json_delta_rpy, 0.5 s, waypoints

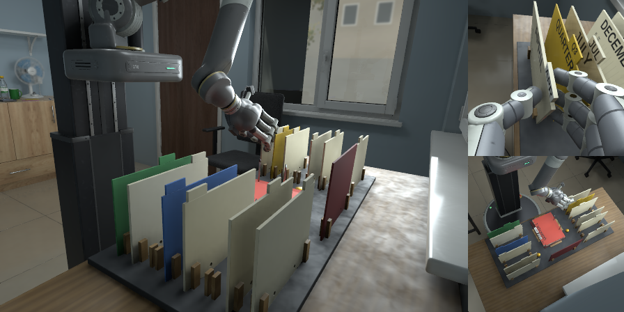R 390 284 138, 22 75 -63, 97 -17 15, 8, tips 0 -18 176, 30 15 178, 0 14 178, -30 15 178. Base. Camera 827 -574 342, -52 81 -27, 84 55 4

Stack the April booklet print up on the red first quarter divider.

{"arm": {"position": {"x": 1.4, "y": 0.4, "z": -0.8}, "rotation": {"roll": 0.1, "pitch": 0.0, "yaw": 0.0}, "grip": 0.02, "thumb": {"thumb_x": 0.0, "thumb_y": 2.8, "thumb_z": -0.8}, "index": {"index_x": 0.0, "index_y": -3.9, "index_z": -0.6}, "middle": {"middle_x": 0.0, "middle_y": -1.3, "middle_z": 0.2}, "ring": {"ring_x": 0.0, "ring_y": -8.5, "ring_z": 0.1}}}
